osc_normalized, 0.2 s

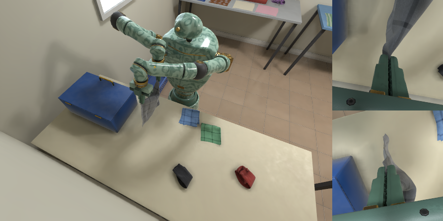R 384 -83 291, 4 0 -100, 0 100 0, 2. L 579 -87 293, 15 -1 -99, 0 100 -1, 2. Base. Camera 990 243 960, -51 -23 -83, -42 91 1

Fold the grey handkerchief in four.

[0.000, 0.000, 0.000, 0.000, 0.000, 0.000, 1.00, 0.000, 0.000, 0.000, 0.000, 0.000, 0.000, 1.00, 0.000, 0.000, 0.000]
